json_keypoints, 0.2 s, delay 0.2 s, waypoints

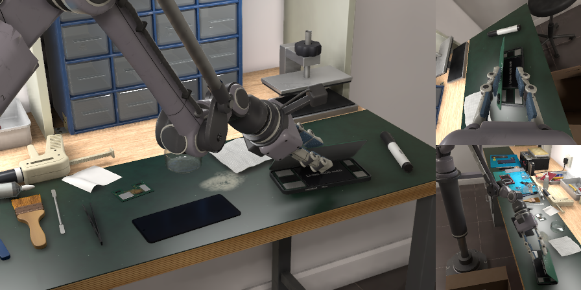R 631 363 60, 77 21 -60, -13 -87 -47, 32. Camera 93 -441 549, 37 82 -44, 91 -42 -2
{"arm": {"points": [537.9, 338.0, 132.3, 633.9, 385.9, 72.6, 627.3, 340.4, 48.2]}}

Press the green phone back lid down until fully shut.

{"arm": {"points": [539.3, 344.7, 118.8, 632.6, 374.6, 44.7, 625.4, 324.3, 33.6]}}
